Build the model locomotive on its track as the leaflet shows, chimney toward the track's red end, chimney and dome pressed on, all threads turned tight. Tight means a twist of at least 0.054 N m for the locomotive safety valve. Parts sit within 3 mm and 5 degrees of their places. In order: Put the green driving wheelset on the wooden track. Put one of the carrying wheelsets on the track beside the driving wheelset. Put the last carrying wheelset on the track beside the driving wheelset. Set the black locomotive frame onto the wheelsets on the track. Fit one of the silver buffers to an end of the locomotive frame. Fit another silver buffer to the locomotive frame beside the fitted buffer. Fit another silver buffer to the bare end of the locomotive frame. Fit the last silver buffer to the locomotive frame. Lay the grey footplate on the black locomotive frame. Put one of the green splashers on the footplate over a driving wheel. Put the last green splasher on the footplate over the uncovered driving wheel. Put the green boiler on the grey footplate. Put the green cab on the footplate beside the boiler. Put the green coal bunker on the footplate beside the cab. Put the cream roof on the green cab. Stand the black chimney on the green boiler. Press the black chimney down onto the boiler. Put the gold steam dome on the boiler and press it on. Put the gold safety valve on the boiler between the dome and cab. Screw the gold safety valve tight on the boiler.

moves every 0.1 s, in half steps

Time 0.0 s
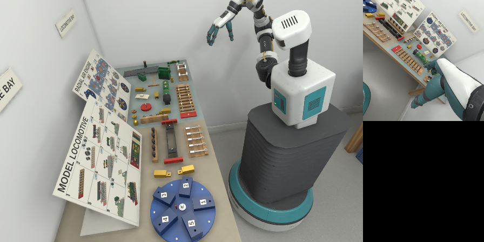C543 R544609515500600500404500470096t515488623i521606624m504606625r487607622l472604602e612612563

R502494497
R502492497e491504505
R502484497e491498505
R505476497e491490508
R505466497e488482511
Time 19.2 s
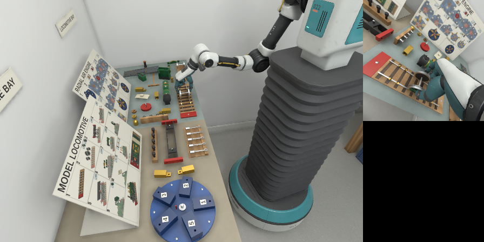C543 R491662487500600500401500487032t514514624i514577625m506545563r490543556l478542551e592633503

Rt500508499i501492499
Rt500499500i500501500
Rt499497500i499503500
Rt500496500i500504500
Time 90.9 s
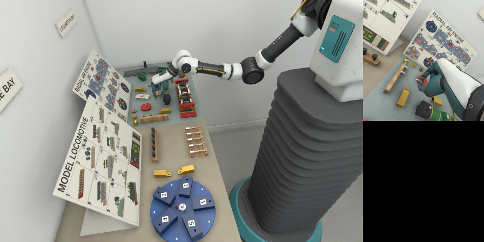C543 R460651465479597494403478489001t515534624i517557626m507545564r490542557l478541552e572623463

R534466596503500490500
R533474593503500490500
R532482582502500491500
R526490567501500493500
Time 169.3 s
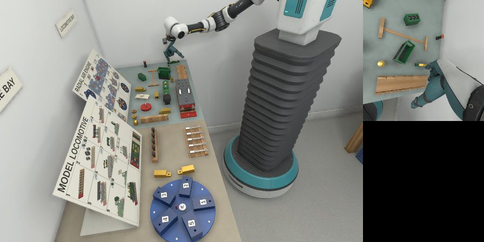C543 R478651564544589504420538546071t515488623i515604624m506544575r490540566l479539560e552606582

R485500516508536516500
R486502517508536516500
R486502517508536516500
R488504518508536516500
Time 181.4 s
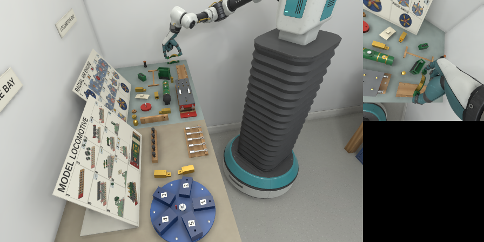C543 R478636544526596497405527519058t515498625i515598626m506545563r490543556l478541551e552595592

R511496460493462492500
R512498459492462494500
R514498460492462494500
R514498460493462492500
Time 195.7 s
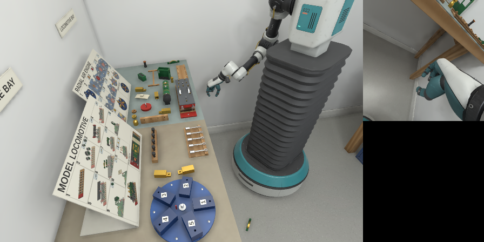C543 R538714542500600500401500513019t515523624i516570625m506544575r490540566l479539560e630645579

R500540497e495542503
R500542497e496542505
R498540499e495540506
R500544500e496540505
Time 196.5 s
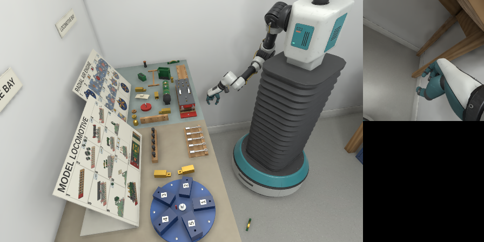C543 R538732542500600501401500513019t515523624i516570625m506544575r490540566l479539560e629662580

R501542498e496540505
R500544500e495542503
R498542499e493540505
R501542498e493540505
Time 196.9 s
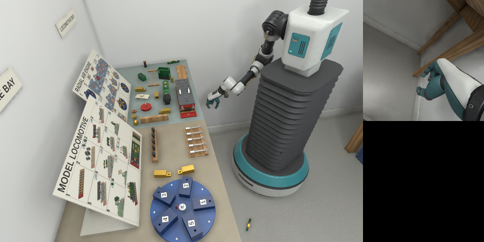C543 R538741543500600501401500513019t515523624i516570625m506544575r490540566l479539560e629670580

R501544498e495540503
R501544498e495540503
R500540500e493538505
R500540500e492538507
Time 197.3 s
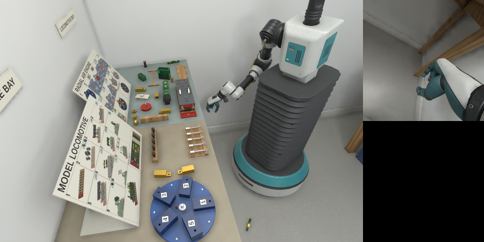C543 R538750543500600501401500513019t515523624i516570625m506544575r490540566l479539560e628679581

R501544498e493540505
R501548498e493542502
R501544498e493540505
R501542498e492538507
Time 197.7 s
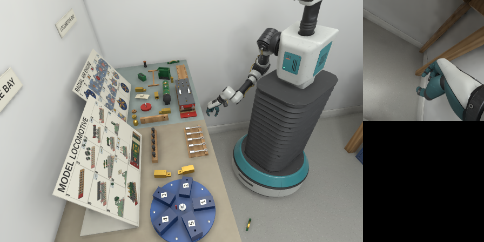C543 R538760542500600501401500513019t515523624i516570625m506544575r490540566l479539560e627687582

R501544498e492540507
R500548500501500498500e491540505
R500544500e489538507
R501540498e491536508
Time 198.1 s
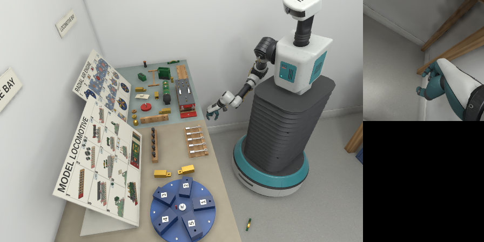C543 R538769543501600501401501513019t515523624i516570625m506544575r490540566l479539560e626695583

R503542500e491536508
R503546500e491538508
R500546500e489538507
R500544500e489536507
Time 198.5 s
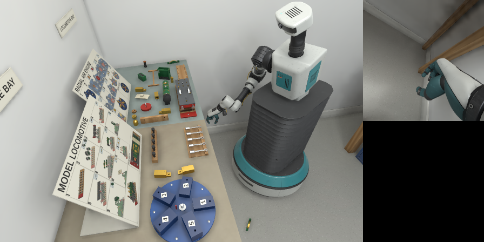C543 R538779543501600501401501513019t515523624i516570625m506544575r490540566l479539560e624703584

R498538499499500502500e488532508
R501536498e490532510
R501536498e487532510
R501538498e486532512
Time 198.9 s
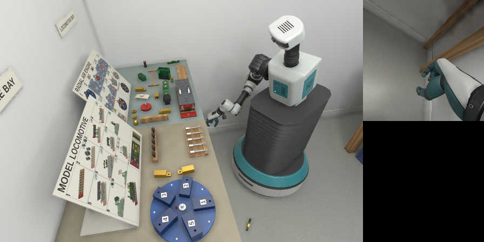C543 R538787542501600501401501513019t515523624i516570625m506544575r490540566l479539560e622709586

R498534499e482528516
R500528500e479522519
R501520498499500502500e482516516
R501514498e487512510
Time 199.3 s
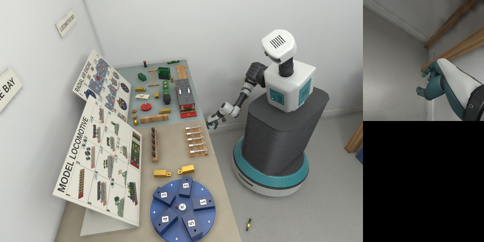C543 R538793542500600500401500513019t515523624i516570625m506544575r490540566l479539560e619714589

R498506499e492508504
hold
hold
R503500500
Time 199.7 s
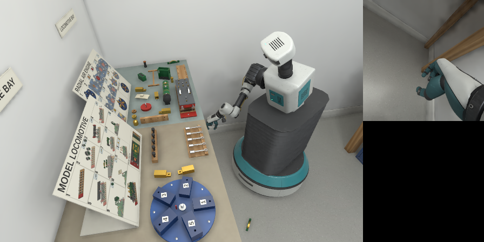C543 R538793542500600500401500513019t515523624i516570625m506544575r490540566l479539560e618715589

hold
hold
hold
R503508502e496504502
R505524504e492514504
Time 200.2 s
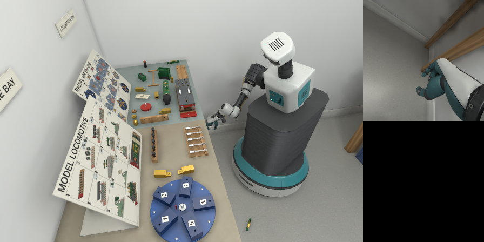C543 R538795542500600500401500513019t515523624i516570625m506544575r490540566l479539560e618715589

R505540504501500498500e488526506
R503544500e482528506
R500534497e473522514
R498514496499500502500e476510514
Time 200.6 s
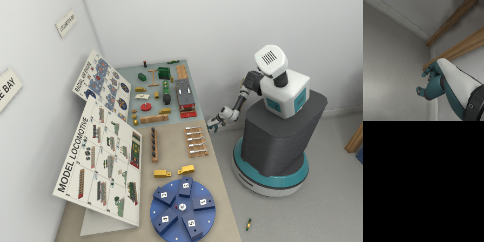C543 R538803542501600501401501513019t515523624i516570625m506544575r490540566l479539560e615720590

Re485500509
hold
hold
R502500501
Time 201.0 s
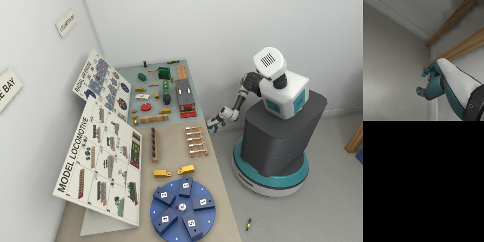C543 R538803542501600500401500513019t515523624i516570625m506544575r490540566l479539560e613720592

hold
R500498500 B500501500
B500506498
B501515496
B502526494
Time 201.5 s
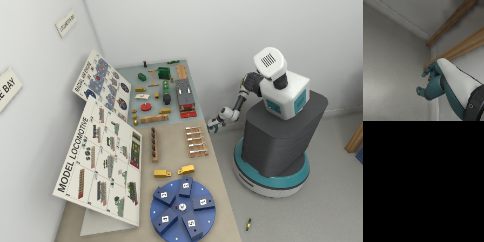C543 R539803541501600500401501514019t515523624i516570625m506544575r490540566l479539560e615720590

B504536491
B504545489
B505552487
B505558485
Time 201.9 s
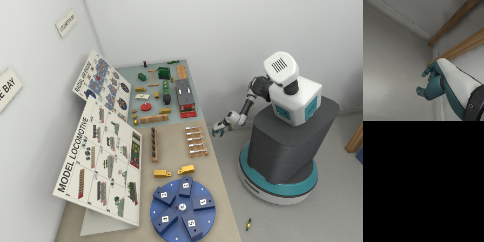C543 R550802528501600500401501517019t515523624i516570625m506544575r490540566l479539560e627720575

B506563484
B506566483
B507567483
R502498501499500502500 B507567483
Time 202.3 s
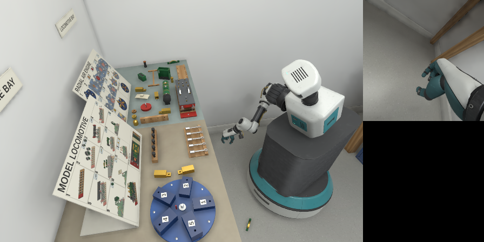C543 R566803509501600500402501522019t515523624i516570625m506544575r490540566l479539560e646720552

B506566484
B505563484
B505556486
R500500500 B505550487
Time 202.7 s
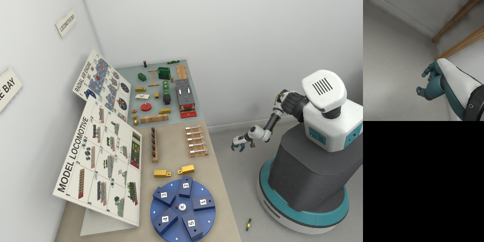C543 R581802490500600500404500527019t515523624i516570625m506544575r490540566l479539560e662720529

B504543489
B503534491
B502524494
B501514497
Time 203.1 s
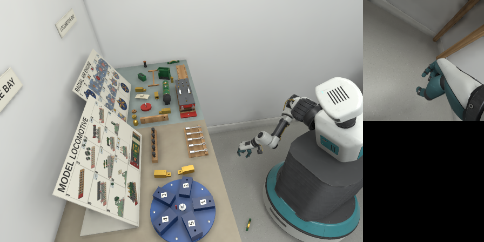C543 R588803478500600500404500529019t515523624i516570625m506544575r490540566l479539560e670720515

B501506499
B504507498
B511514497
B518525495
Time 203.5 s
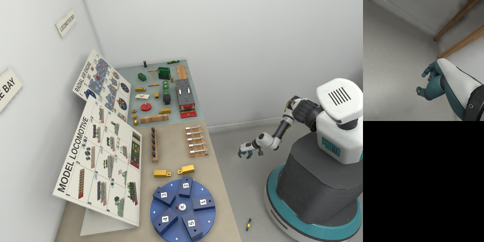C543 R588803475500600499405500530019t515523624i516570625m506544575r490540566l479539560e671720511

B523534494
B528542492
B532547491
B536550491
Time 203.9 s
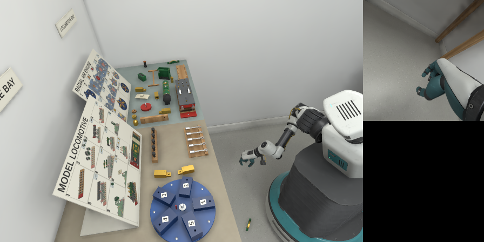C543 R587803456500600500405500532019t515523624i516570625m506544575r490540566l479539560e671720490

B538553490
B538555490
B537554490
B536552490
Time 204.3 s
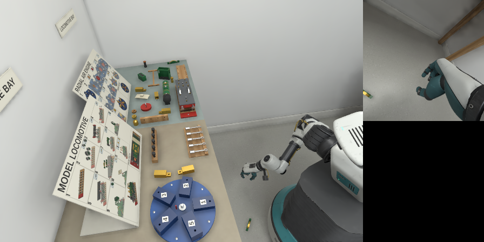C543 R584803431500600500406500535019t515523624i516570625m506544575r490540566l479539560e669720463

B534548491
B530543492
B526536493
B520529494
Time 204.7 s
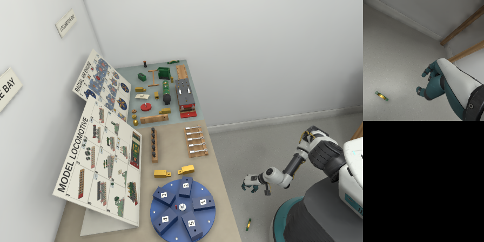C543 R581803411500600500407500537019t515523624i516570625m506544575r490540566l479539560e667720441

B513520496
B507510498
hold
hold
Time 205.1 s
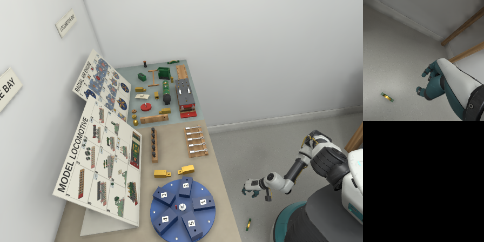C543 R580803405500600500407500538019t515523624i516570625m506544575r490540566l479539560e666720434

hold
hold
hold
hold
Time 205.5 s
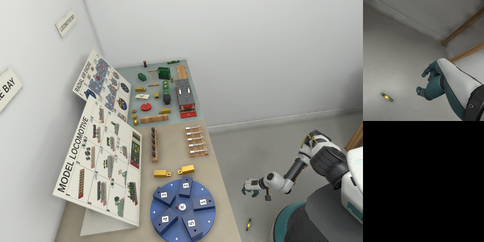C543 R580803405500600500407500538019t515523624i516570625m506544575r490540566l479539560e666720434

hold
hold
R503500500
R504504498500498497500
R505510497497496495500
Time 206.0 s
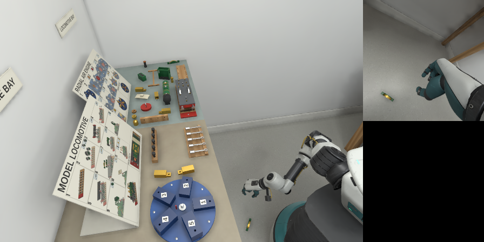C543 R581804405501600499407501537019t515523624i516570625m506544575r490540566l479539560e666721434

R508516496496494492500
R511520496495492491500
R513524493493492489500
R515528491492490488500
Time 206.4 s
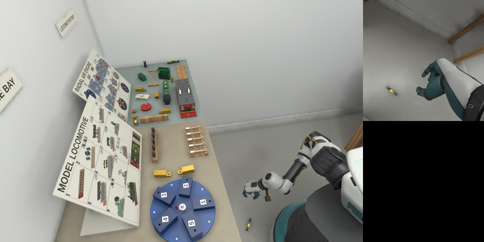C543 R583809404508600495406509532019t515523624i516570625m506544575r490540566l479539560e666721434

R514532488490488487500
R516534487488486486500
R518536484486486486500
R518536481484484488500
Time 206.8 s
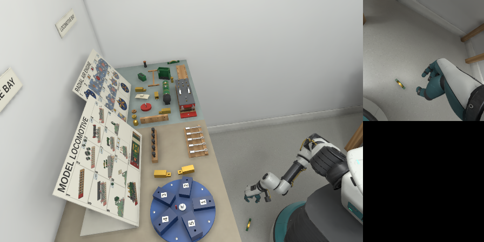C543 R587817401519597488405521521019t515523624i516570625m506544575r490540566l479539560e665724432

R516536480482484491500
R514536476481484492500
R513536474478484495500
R510534472477484497500
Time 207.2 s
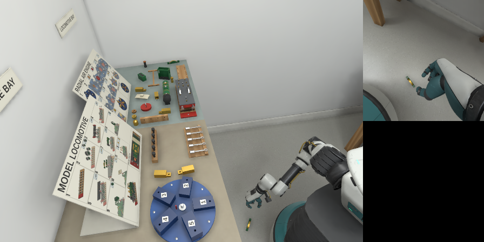C543 R590825395526594477404528507019t515523624i516570625m506544575r490540566l479539560e664728429

R507532472476486501500
R501528470475488506500
R498526470477490510500
R492524471477492513500
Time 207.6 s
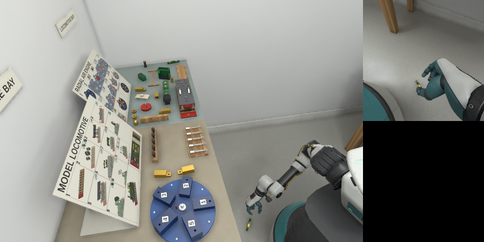C543 R590831389524590464403524494019t515523624i516570625m506544575r490540566l479539560e663732427

R489524476479496517500
R483522479481500521500
R478520483484504523500
R476518486488506524500
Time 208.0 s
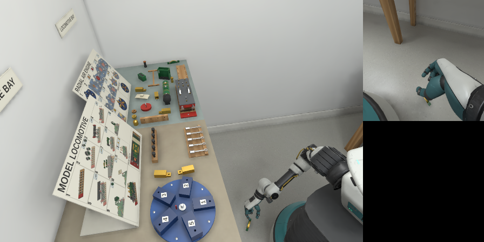C543 R585836384511587452401509493019t515523624i516570625m506544575r490540566l479539560e661736423

R472520490491510524500
R471520498497514523500
R472522503501518521500
R474522507505520519500
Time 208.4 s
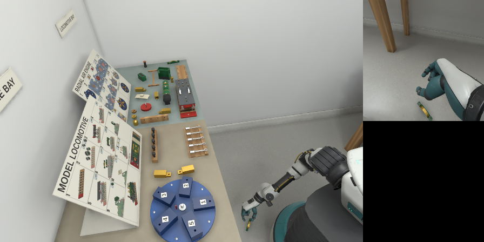C543 R579841384493587450400493503019t515523624i516570625m506544575r490540566l479539560e659740419

R474524513509522517500e484520482
R479528517512524514500e482518483
R484530520514524508500e482518483
R491532521517524504500
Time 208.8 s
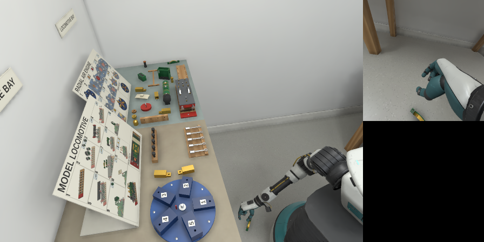C543 R574847388478589460403484519019t515523624i516570625m506544575r490540566l479539560e656744416

R494532521518524499500
R503536522519524495500
R507534521519522492500
R512534517517520488500
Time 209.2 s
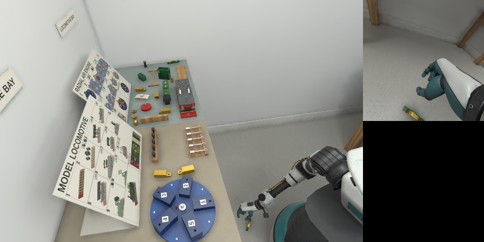C543 R574855393476594476407484532019t515523624i516570625m506544575r490540566l479539560e653747412

R514532514517518485500
R520532511515516484500
R522530507514514483500
R525526504511512480500
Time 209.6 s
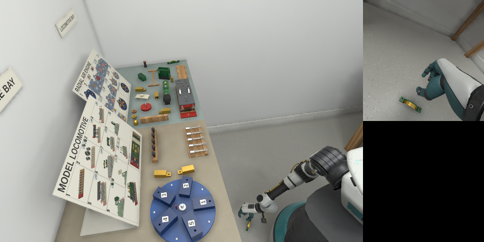C543 R579862395485598488409491541019t515523624i516570625m506544575r490540566l479539560e651750408

R524524502509510479500
R523520500508510481500
R522518497507508482500
R521514496505506484500
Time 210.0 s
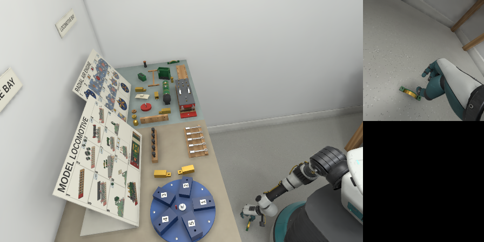C543 R584867395498600494412501547019t515523624i516570625m506544575r490540566l479539560e649751406

R518512494504504485500
R517508495503502487500
R515506494502502488500
R511504496501502493500
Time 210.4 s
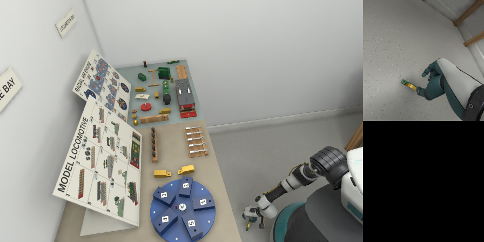C543 R587869394507600496413508548019t515523624i516570625m506544575r490540566l479539560e647752405

hold
hold
R500496500500500500500
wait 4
R502496501
hold
R502496501
hold
hold
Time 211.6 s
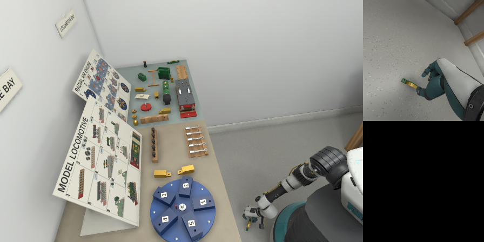C543 R588870395507600496413509549019t515523624i516570625m506544575r490540566l479539560e647752405

hold
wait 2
R503516500
R504536498
R504548498501500498500
